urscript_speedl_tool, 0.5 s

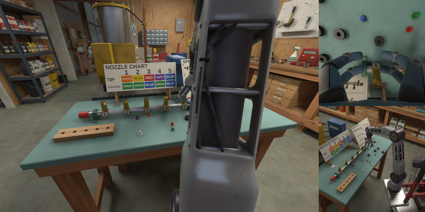R 172 283 585, 1 100 -2, -98 0 -19, 36, tips 18 -26 130, 18 26 131, -18 26 131, -18 -26 130. Base. Head -47 27. Camera 366, 0 46 89, 100 0 0

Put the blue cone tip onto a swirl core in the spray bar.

speedl(in_tool([0.135, -0.032, 0.093, -0.02, -0.18, 0.00]), a=5)
rq_move(183)
set_thumb([0.000, 0.000, 0.000])
set_index([0.000, 0.000, 0.000])
set_middle([0.000, 0.000, 0.000])
set_ring([0.000, 0.000, 0.000])
set_base([0.000, 0.000, 0.000])
set_head([0.00, 0.00])
